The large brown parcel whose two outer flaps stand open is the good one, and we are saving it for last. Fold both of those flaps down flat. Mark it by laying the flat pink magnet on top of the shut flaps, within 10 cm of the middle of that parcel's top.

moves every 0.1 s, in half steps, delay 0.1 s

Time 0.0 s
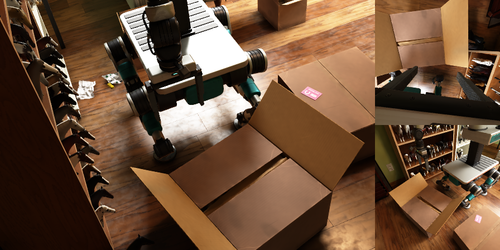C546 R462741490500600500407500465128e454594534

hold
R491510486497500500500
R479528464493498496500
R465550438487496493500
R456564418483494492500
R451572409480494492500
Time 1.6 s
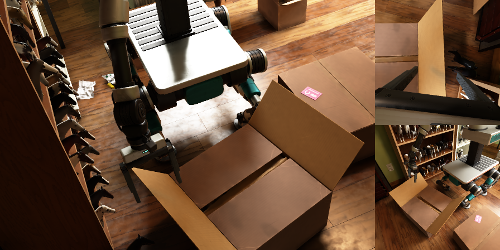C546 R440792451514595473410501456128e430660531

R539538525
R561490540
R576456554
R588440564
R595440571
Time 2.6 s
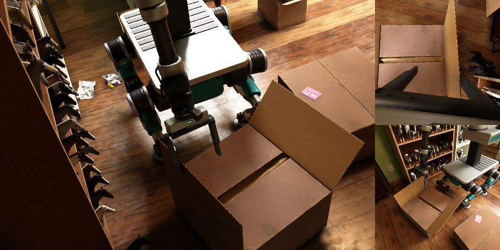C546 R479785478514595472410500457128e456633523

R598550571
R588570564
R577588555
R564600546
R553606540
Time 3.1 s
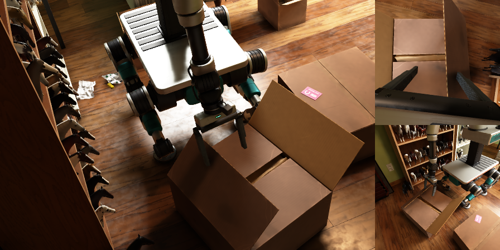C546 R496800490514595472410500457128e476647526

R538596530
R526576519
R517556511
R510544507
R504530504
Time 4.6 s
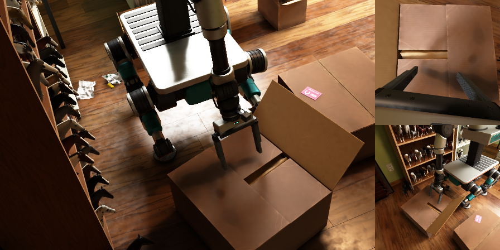C546 R509811499514595472411500454128e490656532

R580408543500488500500
R580408543500488500500
R581408545500488500500
R578408545501488499500
R580408546503488500500
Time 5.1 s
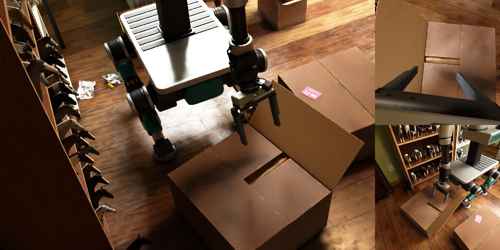C546 R528789509517595474416500445128e505635537

R580410546501486501500
R584414548500486500500
R589436554500488500500
R596464561
R592504563
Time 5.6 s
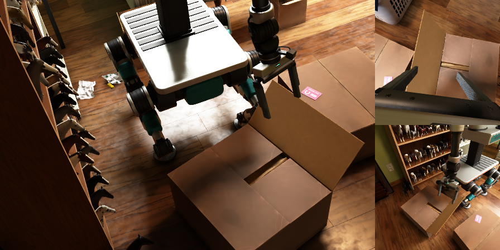C546 R547773521519595476422500438128e519619550

R579540553
R552576538
R526602519
R504608504
R490598493
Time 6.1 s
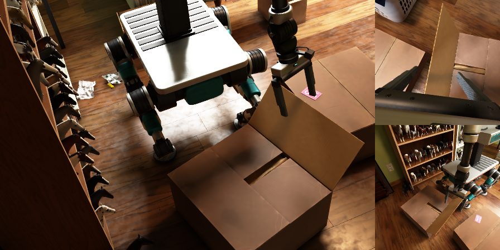C546 R558789528519595476422500438128e530636559

R472560480
R453516465
R434472450
R420448442
R410440436
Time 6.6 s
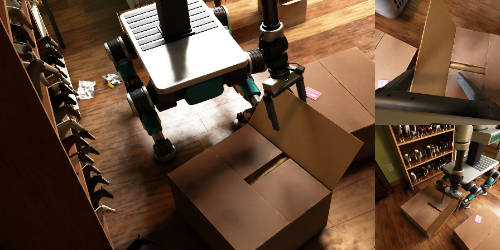C546 R548792520520595476422500438128e520638549

R402446432
R401458428
R399474426
R398496425
R397514426
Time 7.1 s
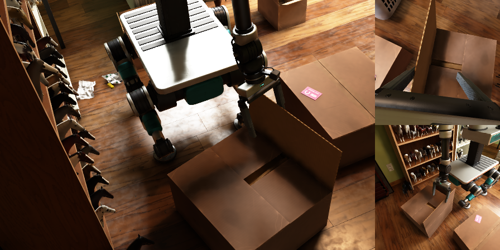C546 R525784504519595476422500438128e499630534

R401536430
R407552433
R417572440
R427588446
R440600456
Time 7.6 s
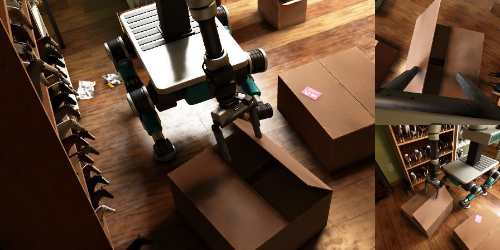C546 R505797490519595476422500438128e476644526

R449604464
R462592473
R474572484
R485554489
R491542495
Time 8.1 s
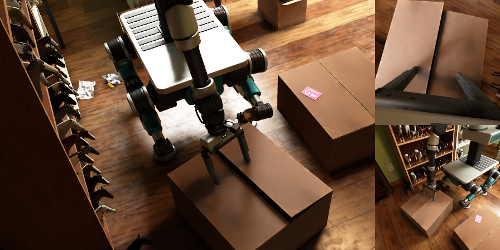C546 R496816484519595476422500438128e466666529

R496530496
hold
hold
hold
R527496509500500500497
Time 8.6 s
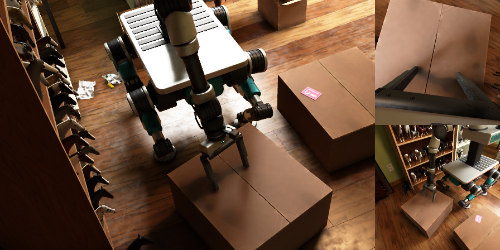C546 R496819484519595476422500438128e466670530

R556488519501498501493
R589478528
R605472531501498501495
R616474536501498501500
R619478536501496501496
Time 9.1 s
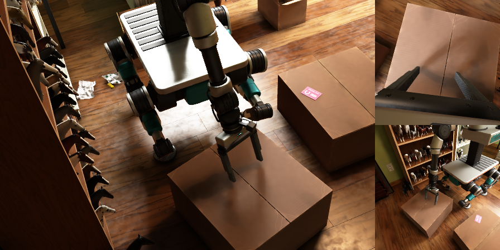C546 R514815489519595477422500437116e483665532

R620482538
R622488536501498501496
R622492539501498501500
R621496540501498501496
R615498552501496501500
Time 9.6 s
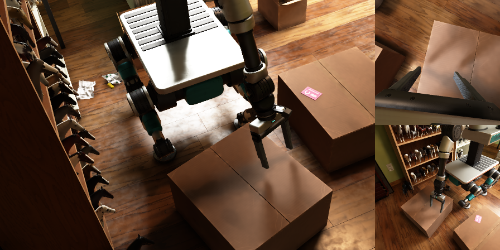C546 R542812498518596478424500435104e506664542

R610500563501496501496
R598500577
R586500590501498501496
R569500605
R556500614500498500496
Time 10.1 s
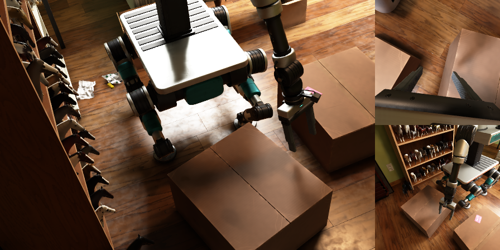C546 R564812515518596480425500434096e523665558

R543502619501498501500
R536502620501496501496
R533504623
R529504625501498501496
R525506624501498501500
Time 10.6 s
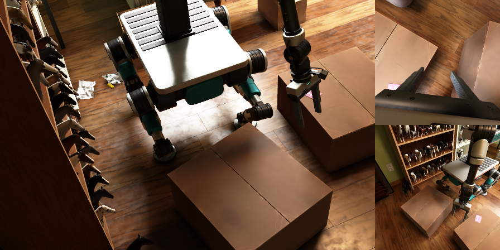C546 R572813543517597481426500432084e536662577

R523508625501498501495
R519510627501496501500
R519514621
R523520608501498501500
R529528589
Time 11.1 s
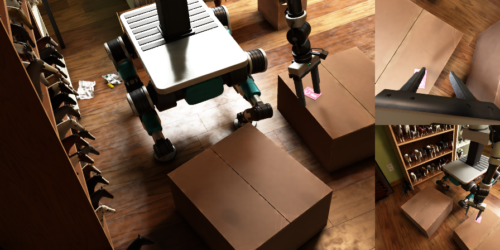C546 R578815570517597482428500431079e543663599

R534530567
R530530547
R521518527
hold
hold
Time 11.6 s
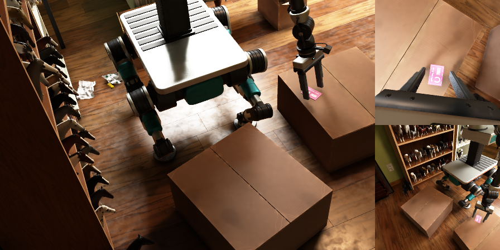C546 R583820581517597482428500431079e541670610

hold
R504510504500500500491
R507516507500500500485
R506518508
R503514506
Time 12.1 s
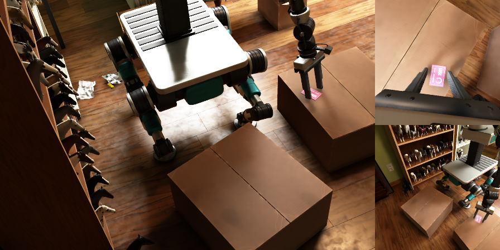C546 R584823582517597482428500431064e540673611

R501510501
R499508499
hold
R499508499500500500472
hold
hold
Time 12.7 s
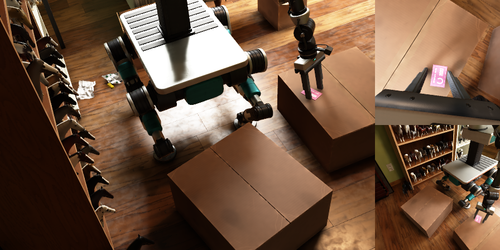C546 R585823582517597483428500431047e540674611

hold
hold
R497496500
R497482500
R497464500
R501452499
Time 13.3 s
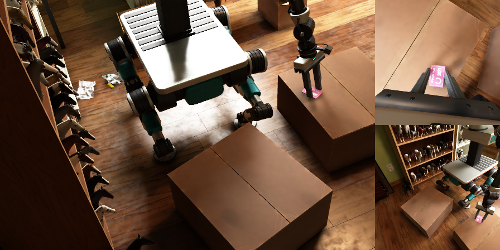C546 R584820582517597482428500431047e541671611

R500462500
hold
hold
hold
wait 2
R490496472500504500500
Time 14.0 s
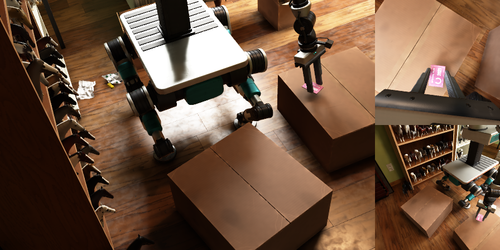C546 R584816582517597482428500431047e543665611

R478492441500510500500
R465490411500516500500
R456488394500520500500
R451490384500520500500
R450490380500522500500
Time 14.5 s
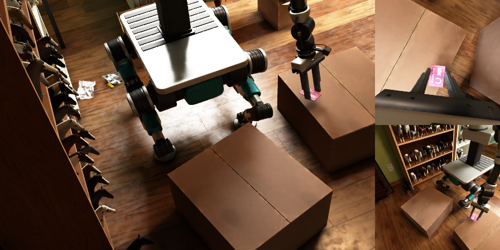C546 R578814566515597481421500438047e543662596

R449492382500522500500
R449494382500522500500
R447498383500522500500
R444498383500522500500
R439500386500522500500
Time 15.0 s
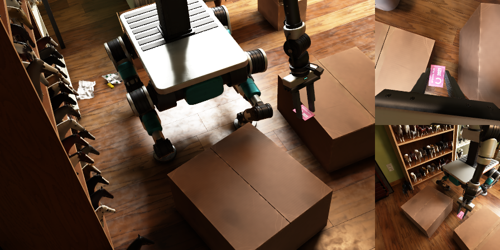C546 R566812539512597479412500453047e536661576

R432500391500522500500
R422500398499522501500
R413500406499522501500
R406500413500522500500
R400500416500522500500
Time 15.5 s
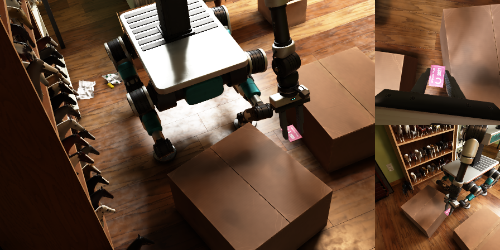C546 R549812515507597477405500469047e525662559

R402500418500522500500
R400500416500522500500
R403502413500524500500
R406502410499522501500
R411504407499524501500
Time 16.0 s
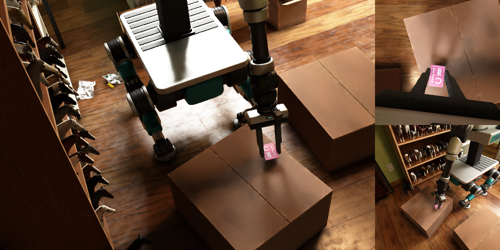C546 R526813496504597477401500486047e510663545

R416508406499524501500
R427518414499518499500
R440528426
R460534449
R479530473
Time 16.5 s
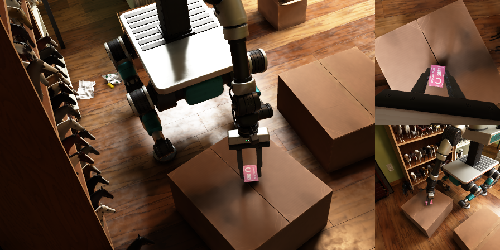C546 R509816477500597476400500499047e496675541

R494518489
hold
hold
R500502500
hold
hold
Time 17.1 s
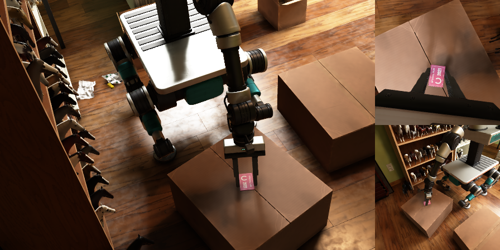C546 R508819475500597476400500499047e494679543

R500502500500500500525
hold
hold
hold
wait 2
R499498501500500500504
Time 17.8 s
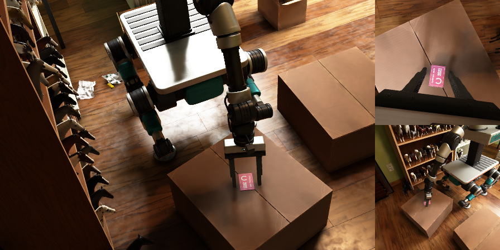C546 R508819475500597476400500499072e494680543

R497482500
R499458501500500500514
R500430503
R499412510500500500514
R495406514
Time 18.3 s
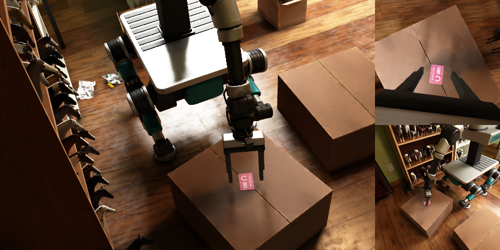C546 R508809476500597475400500499104e497664538

R494410516501500501506
R495428514
R496448510
R497472506
hold
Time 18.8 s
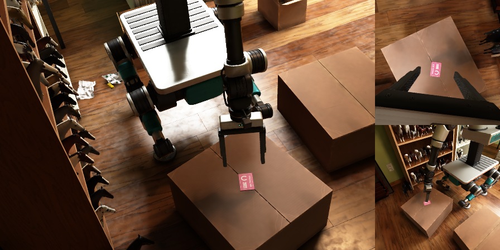C546 R507794478500597475400500499110e500646534

R499498501
hold
hold
hold
hold
